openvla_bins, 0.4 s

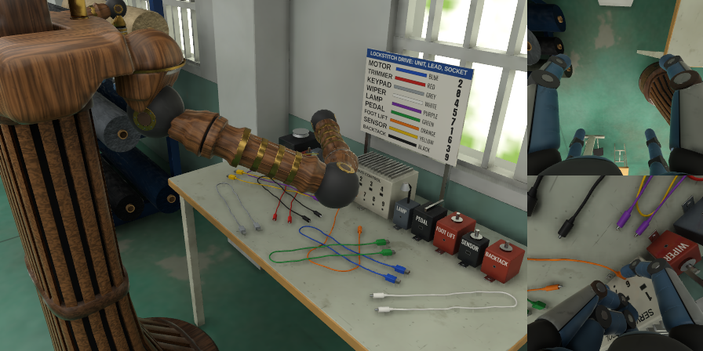R 276 42 1582, 31 75 59, 78 -55 29, 0, tips 0 32 124, 28 -1 174, 0 -30 67, -28 0 174. L -573 -405 1880, 2 89 45, 99 4 -13, 195, tips 0 110 179, 110 0 179, 0 -110 179, -110 0 179. Base. Camera 1640, -2 -89 -45

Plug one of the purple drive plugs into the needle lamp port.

104 94 129 130 185 152 0 128 128 127 130 129 129 128 128 128 126 128 129 128 128 128 128 128 128 255 128 128 128 128 128 128 128 128 128 128 128 128 128 128 128
